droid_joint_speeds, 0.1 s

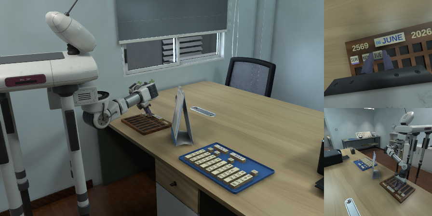R joints -23 97 -107 73 -107 73 86, 675 549 806, 45 12 -88, 25 -97 0, 25. Torso joints 569. Base. Camera 64 -1351 1558, 33 88 -34, 93 -36 -3

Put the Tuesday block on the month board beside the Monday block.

[0.01, -0.05, -0.04, 0.04, -0.05, -0.04, 0.05, 0.83, 0.000, 0.000, 0.000, 0.00]
